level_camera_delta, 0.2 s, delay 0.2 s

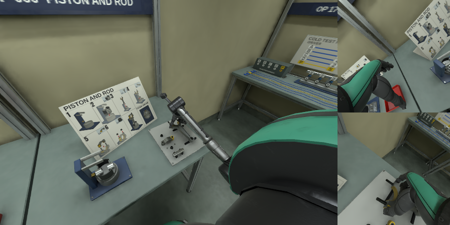R 55 529 524, -25 97 3, 71 16 68, 51, tips 15 1 125, 15 91 125, 7 44 65, -10 40 59, -21 40 53. L -436 270 91, 0 100 0, 54 0 -84, 96, tips 15 12 123, 21 -106 124, 4 -106 125, -13 -107 122, -28 -104 102. Base. Camera 582, 1 65 76, 100 -2 0

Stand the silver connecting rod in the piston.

R497471483506478530485t502537497i503460494m500501498r500501499l500501499 L500500500
